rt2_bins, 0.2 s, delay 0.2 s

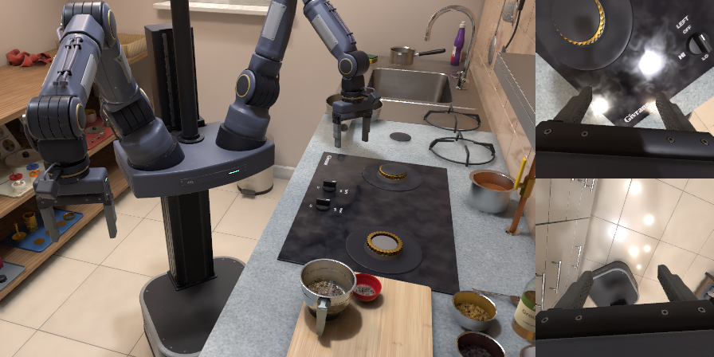R 534 -398 161, 0 0 -100, -35 -93 0, 90. L 326 381 96, 12 0 -99, -3 -100 0, 89. Base. Camera 1273 -422 652, -76 42 -49, 48 88 1

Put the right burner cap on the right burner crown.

0 128 128 128 128 128 128 47 117 162 124 128 125 131 50 128 128 128
